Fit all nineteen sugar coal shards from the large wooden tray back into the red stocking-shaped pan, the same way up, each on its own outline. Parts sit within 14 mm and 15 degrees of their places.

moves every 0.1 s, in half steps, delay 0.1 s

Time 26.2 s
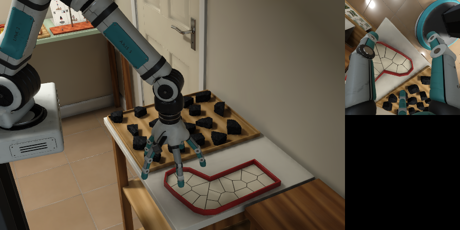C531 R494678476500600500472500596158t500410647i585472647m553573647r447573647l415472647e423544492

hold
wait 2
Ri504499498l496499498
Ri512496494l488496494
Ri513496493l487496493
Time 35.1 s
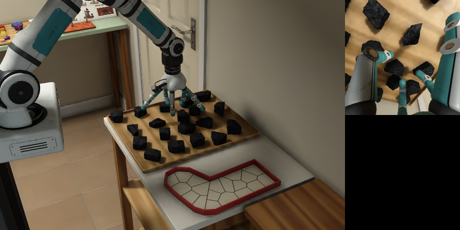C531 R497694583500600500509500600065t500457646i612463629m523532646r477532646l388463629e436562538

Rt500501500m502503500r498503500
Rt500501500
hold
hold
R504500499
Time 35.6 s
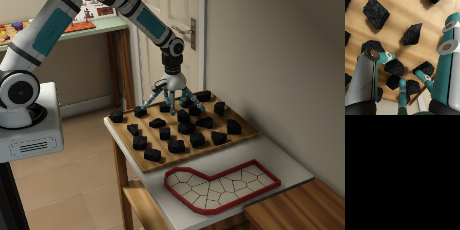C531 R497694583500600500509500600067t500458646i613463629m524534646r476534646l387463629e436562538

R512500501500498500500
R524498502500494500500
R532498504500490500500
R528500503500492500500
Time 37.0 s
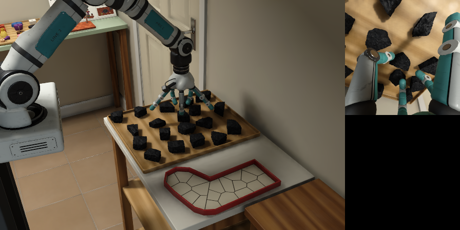C531 R504695584500600500503500600067t500459646i613463629m524534646r476534646l387463629e440566539

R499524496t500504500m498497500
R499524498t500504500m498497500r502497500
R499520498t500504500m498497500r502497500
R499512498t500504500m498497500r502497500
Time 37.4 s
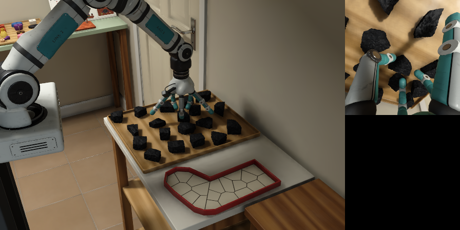C531 R504700584500600500503500600057t500464646i613463629m522530646r478530646l387463629e442569540

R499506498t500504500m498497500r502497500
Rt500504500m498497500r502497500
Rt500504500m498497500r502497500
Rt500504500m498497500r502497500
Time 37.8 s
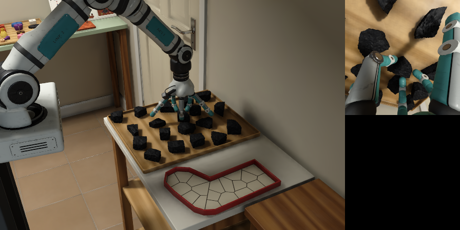C531 R504701584500600500503500600049t500469646i613463629m519527646r480527646l387463629e442569540

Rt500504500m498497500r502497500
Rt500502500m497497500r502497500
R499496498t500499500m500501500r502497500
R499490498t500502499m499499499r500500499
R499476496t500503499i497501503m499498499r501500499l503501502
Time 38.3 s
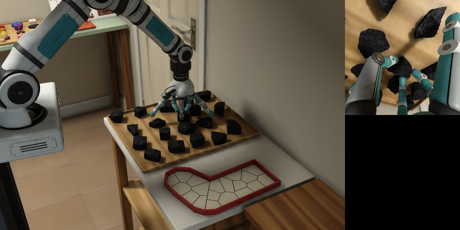C531 R504701584500600500503500600046t500470647i613463629m519526647r482524647l387463629e442569540

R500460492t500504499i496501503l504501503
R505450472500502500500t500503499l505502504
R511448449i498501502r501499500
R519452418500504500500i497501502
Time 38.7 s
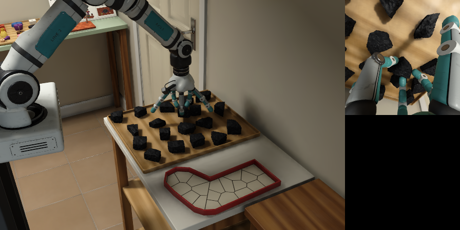C531 R505692580500600500504500600045t500471646i608464633m519526647r482525646l392465633e439563535

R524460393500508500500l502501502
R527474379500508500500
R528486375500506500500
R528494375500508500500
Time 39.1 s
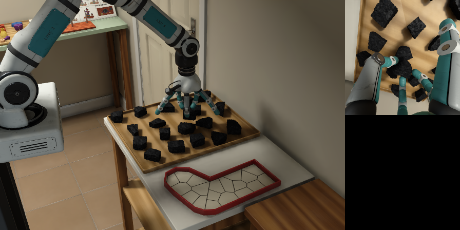C531 R511685557500600501508499600045t500471646i606466635m519526647r482525646l394466635e439557523

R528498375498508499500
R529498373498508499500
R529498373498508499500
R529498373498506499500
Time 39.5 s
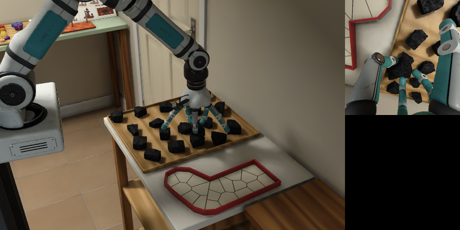C531 R518685526500600501515499599045t500471646i606466635m519526647r482525646l394466635e441556511

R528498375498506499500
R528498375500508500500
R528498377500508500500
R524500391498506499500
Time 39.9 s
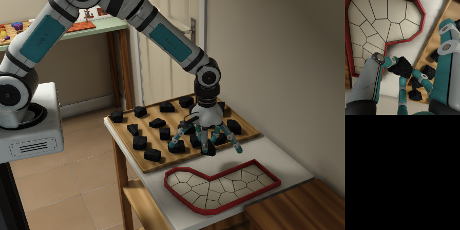C531 R524685502500600501520499598045t500471646i606466635m519526647r482525646l394466635e445559499

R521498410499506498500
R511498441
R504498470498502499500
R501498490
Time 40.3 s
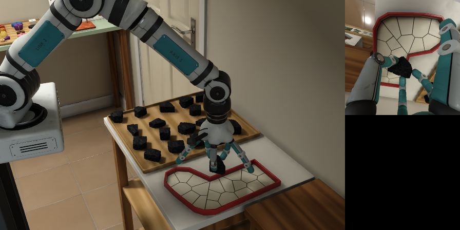C531 R528685485501600501523499597045t500471646i606466635m519526647r482525646l394466635e446561493

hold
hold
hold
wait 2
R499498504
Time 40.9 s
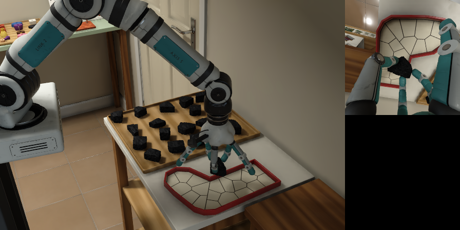C531 R528685485501600500523500597045t500471646i606466635m519526647r482525646l394466635e446561493

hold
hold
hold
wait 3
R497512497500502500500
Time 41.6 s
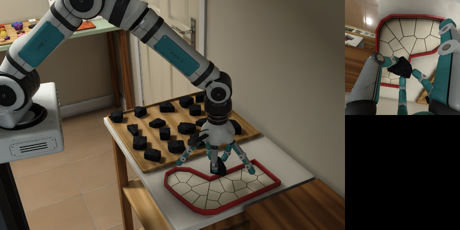C531 R528685485501600500523500597045t500471646i606466635m519526647r482525646l394466635e447561494

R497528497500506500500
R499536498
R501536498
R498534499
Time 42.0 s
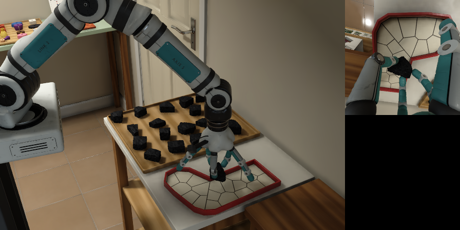C531 R528693485500600500526500597045t500471646i606466635m519526647r482525646l394466635e450564493

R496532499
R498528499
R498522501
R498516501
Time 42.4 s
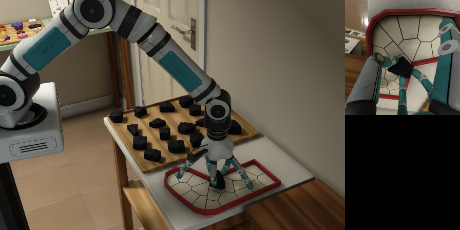C531 R528699485500600500526500597045t500471646i606466635m519526647r482525646l394466635e453567493

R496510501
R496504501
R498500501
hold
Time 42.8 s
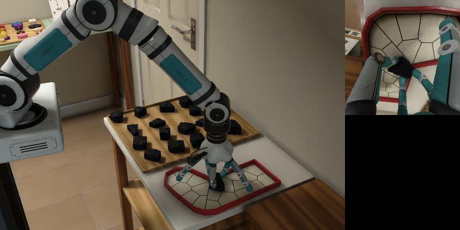C531 R527701485501600500526500597045t500471646i606466635m519526647r482525646l394466635e453568493

Rt500501500i500500501m498498499r501498499
hold
Ri499500500m499500500r500499500
R498500499t500500499m501500500r500501500
R498498499m501501500
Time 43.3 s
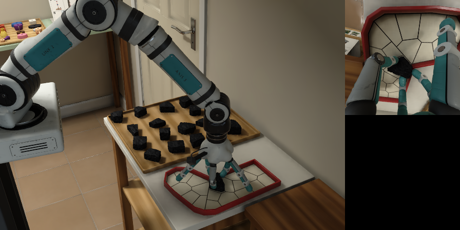C531 R527701485501600500526500597045t500471647i605466636m519526647r482525646l394466635e453568493

R498494499t500499500i501500499m501501500r499502500
R498480499t500498500m501501500
R498466506t500496500m502503500r498503500
R498460524500502500500t500492500i503499498m504505500r496505500l497499498
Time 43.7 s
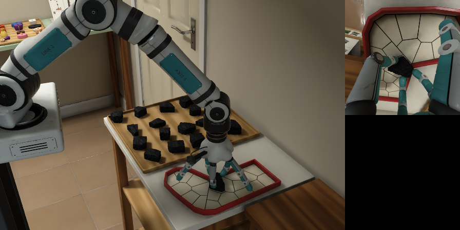C531 R527698485501600500526500597049t500469646i605466635m520527647r481527646l394466635e452566493

R500462549500506500500t500490500i505499497m505507500r495507500l495498496
R499474582500510500500i505498496l495498496
R501486608502512501500i504499497m502502500l497499497
R499494622502514501500
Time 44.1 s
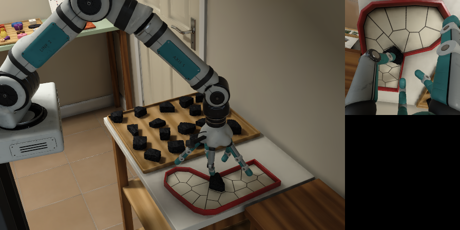C531 R528692499501600500531500595066t500459646i611464631m525534647r476533646l390464631e449563501

R499498624500514500500i503499497l498499498
R498498626500514500500i502499498
R500498626502514501500
R501498624502514501500
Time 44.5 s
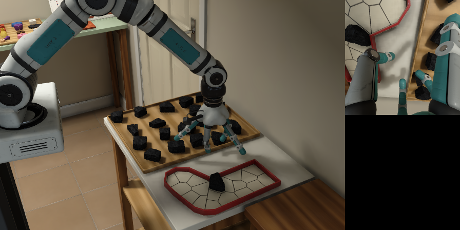C531 R528692527500600499541500591067t500459646i612464630m525533647r476534646l387463629e450565514

R499500624502514501500
R499502624502514501500
R499504622502514501500
R501504610502512501500
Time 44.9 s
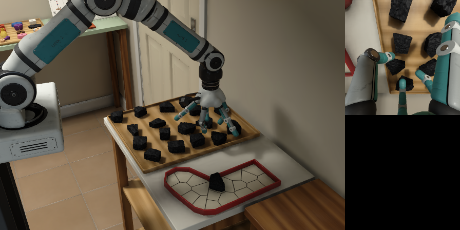C531 R528692558500600500552501585067t500459646i613463629m525533647r476534646l387463629e451571527

R500504589502510499500
R498504555
R499502527
R500498508500502500500
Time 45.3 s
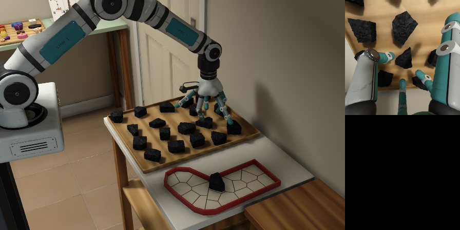C531 R528694571500600500556500583067t500459646i613463629m525533647r476534646l387463629e451576533

hold
hold
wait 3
R499498496
hold
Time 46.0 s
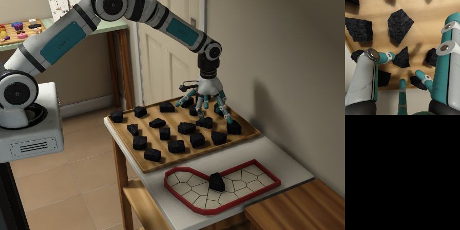C531 R528694572500600500557500582067t500459646i613463629m525533647r476534646l387463629e451576533

hold
hold
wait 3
R499512498t500503500m497497500r502497500
R499526498t500504500m497496500r503496500
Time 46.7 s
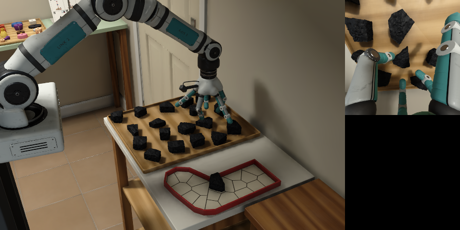C531 R528696572500600500557500582064t500460646i613463629m524532647r477533646l387463629e452576534

R499534498t500504500m497496500
R499534498502500499500t500504500m497496500r502496500
R499528498t500504500m497496500r502496500
R499520498t500504500m497496500r503496500
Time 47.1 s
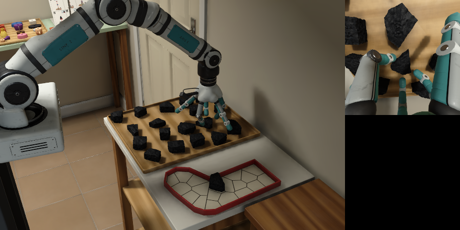C531 R528702572500600500557500582055t500465646i613463629m521528647r479529646l387463629e454580534

Rt500504500m497496500r503496500
R499500498t500504500m497496500r503496500
R499498498t500504500m497496500r503496500
Rt500504500m497496500r503496500
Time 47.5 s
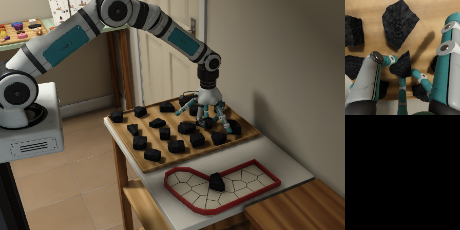C531 R528704572500600501557499582045t500469646i613463629m518524647r482524647l387463629e454581535

Rt500501500m499499500r501500500
Rt500502499i499501501m498498499r501499499l501501501
R499496498i498501502l503501502
R499492498i497501502l503501503
R499476496500502500500i497501502l504501504
R498460491500506500500i497501502l504501504
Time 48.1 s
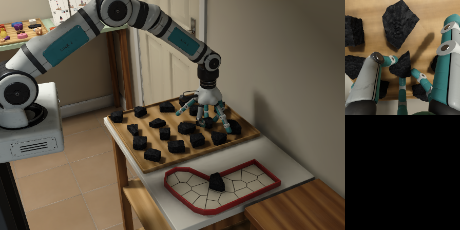C531 R528703572500600500557499582044t500469646i610464632m517524647r482524646l390464631e453579534

R495450472500518500500i497501503l502501502
R491450446500536500500
R488452412500560500500
R484460386500578500500
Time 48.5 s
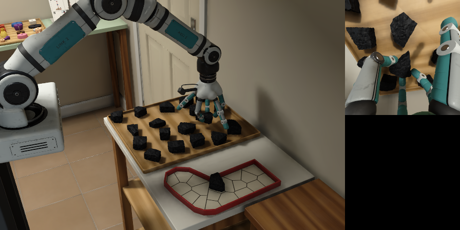C531 R527691561501600500578499563044t500469646i607465635m517524647r482524646l392465634e449570527

R484474372501588502500i500500499l499499499
R483488367501594502500
R483496365499594502500i500500499
R481498367499592502500i500500501
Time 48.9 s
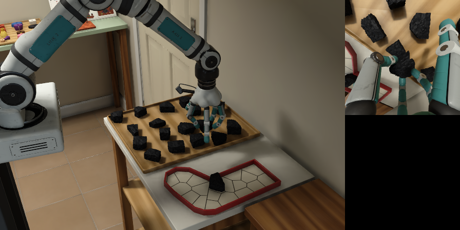C531 R524688536500600501600500508044t500469646i606466635m517524647r482524646l392465633e446561514

R481500367500594500500
R481500367498594499500
R481498367498592501500i501499499
R482498369499590502500
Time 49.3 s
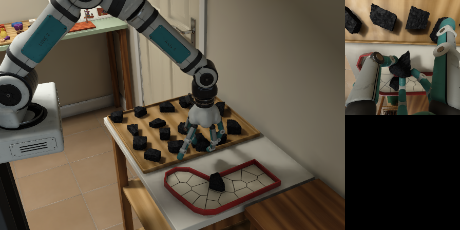C531 R520688507501600501580500441044t500469646i606466636m517524647r482524646l391464633e443557501

R484500384499582502500
R486500403500568500500
R491498438498544499500
R496498468498524499500
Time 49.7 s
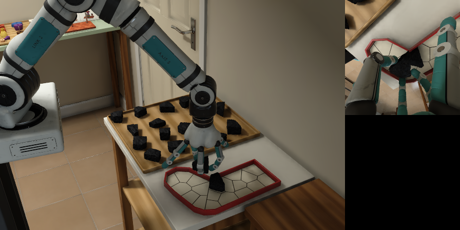C531 R517689483500600501536501407044t500469646i608464634m517524647r482524646l391464633e442557492

R499498489
hold
hold
hold
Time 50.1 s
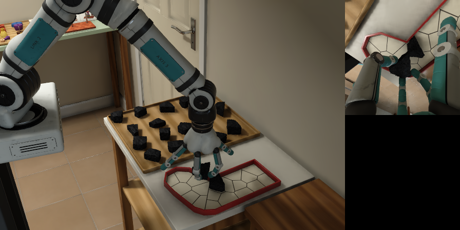C531 R517689481501600500530500404044t500469646i608464634m517524647r482524646l391464633e442557492

hold
R498498501
hold
R498498501
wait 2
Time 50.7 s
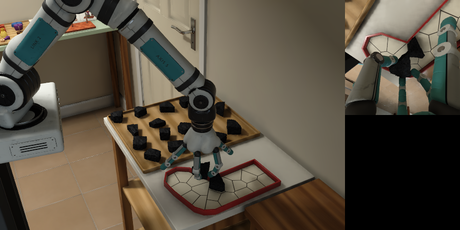C531 R517689481501600500530500405044t500469646i608464634m517524647r482524646l391464633e442557492

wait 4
R494512498
R492526500500498500500
R494534500
R498536499
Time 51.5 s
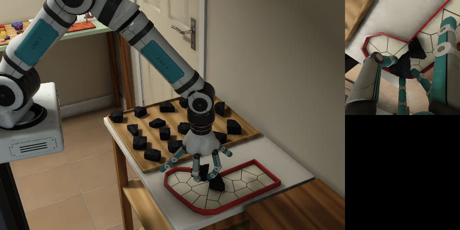C531 R516692481500600500530500405044t500469646i608464634m517524647r482524646l391464633e444559492

R499534498
R499532498
R500526500
R500522500500502500500
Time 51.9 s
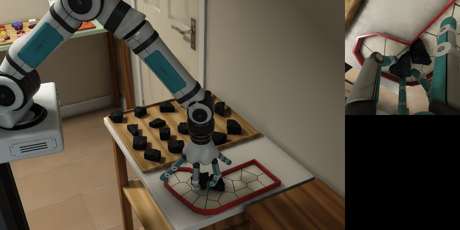C531 R516700481500600500530500405044t500469646i608464634m517524647r482524646l391464633e448563491

R500516500
R500510500
R499504502
hold
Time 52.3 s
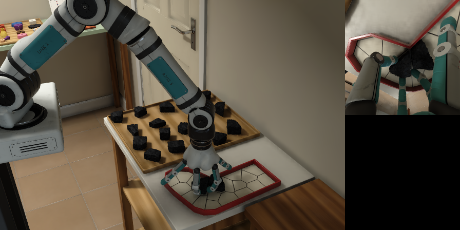C531 R516704481500600500530500404044t500469646i608464634m517524647r482524646l391464633e450564491

Rm499497499
hold
Rt500501500m499498499r501500500
R498500499m499500500r501500500
Rt500499500m500501500r500501500
Rr499501500
R498494499t500499500m501501500
R498476499t500499500m501501500r499501500
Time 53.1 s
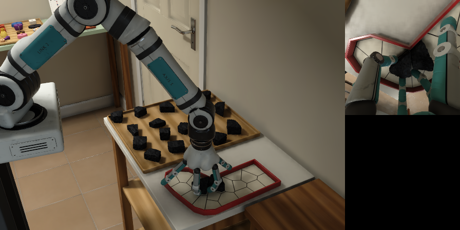C531 R516704482500600500530500404046t500468647i608464634m518524647r482525647l391464633e449564491

R495456505500498500500t500497500m502503500r498503500
R485450525500492500500t500493500i502500499m505507500r496506500l499500499
R475452549500482500500t500495500i503499497l497499497
R461468581500470500500i504499497m503504500
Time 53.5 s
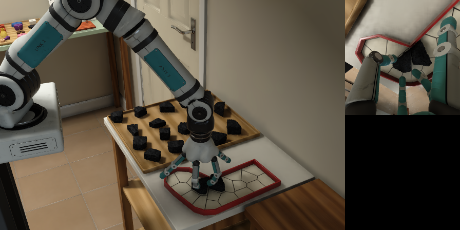C531 R513694487500600500536500407058t500463647i609464633m522529647r478529647l392465633e443558494

R448484604500462500500t500499500i504499497
R440494619500458500500l496499496
R439496623500456500500i501500499
R437498624502454501500
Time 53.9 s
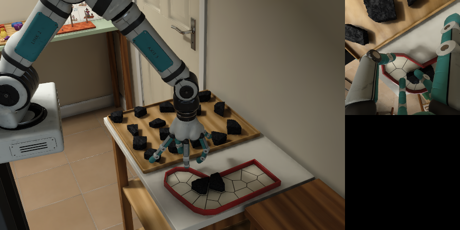C531 R503692509501600500559499420061t500462647i612464630m523531647r477531647l391464633e435551505

R437498624502454501500
R437498622502454501500
R439500623502454501500
R437500622501456502500
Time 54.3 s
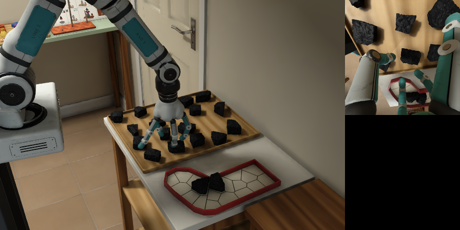C531 R490692536501600500584499445061t500462647i613463629m523531647r477531647l391465633e429549517

R437498622501456502500
R439498623502454501500
R439500623502454501500
R439502623502456501500
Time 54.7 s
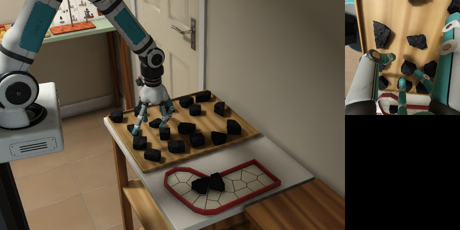C531 R476692563501600499597499477061t500462647i613463629m523531647r477531647l391465633e423549529

R440504621502456501500
R447504608502460501500
R456506590502466501500
R470504558502478501500
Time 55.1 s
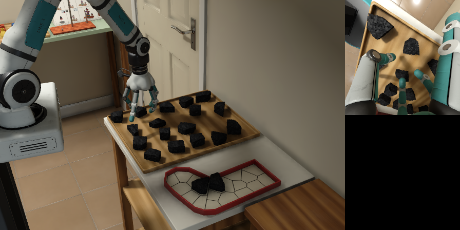C531 R464693588501600499600499508061t500462647i613463629m523531647r477531647l391465633e419553540

R485502527502490501500
R496500509502496501500
hold
hold
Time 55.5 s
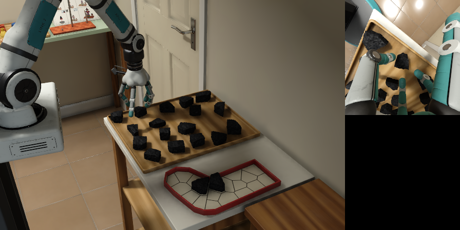C531 R461694594501600500599499516061t500462647i613463629m523531647r477531647l391465633e419554542

hold
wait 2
R499498496
hold
hold
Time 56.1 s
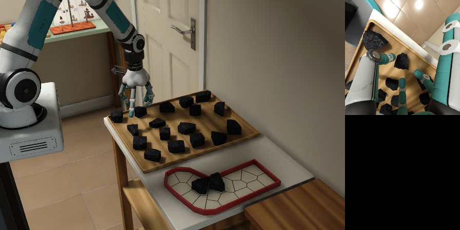C531 R461694594501600500599499515061t500462647i613463629m523531647r477531647l391465633e419554542

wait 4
R499508496t500504500m497496499r502497500l496499496
R499518496t500505500m496495499r503496500
R501526498501500502500t500505500r503496500
R501526498t500505500m497496500r503496500
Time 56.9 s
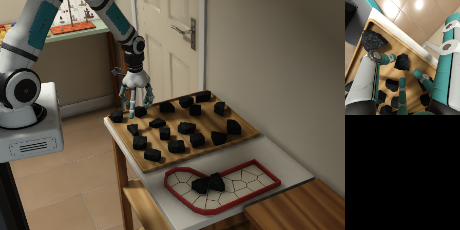C531 R461698594500600500599500515052t500466647i613463629m520527646r480528647l391465633e421556544

R499522498t500505500m497496500r503496500
R499514498t500505500r503496500
Rt500505500m497496500r503496500
Rt500505500m497496500r503496500
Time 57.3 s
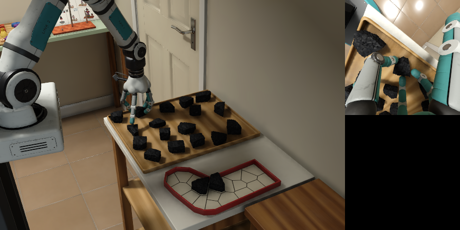C531 R461702594499600500599501515042t500471647i613463629m517523646r482524647l391465633e422558546

Rt500505500m497496500r503496500
Rt500501500m499500500r503496500
Rt500503499i499500501m498498499r502498499l497499497
Rt500503498i497501503l498499498
R498498499i496501503l499499499
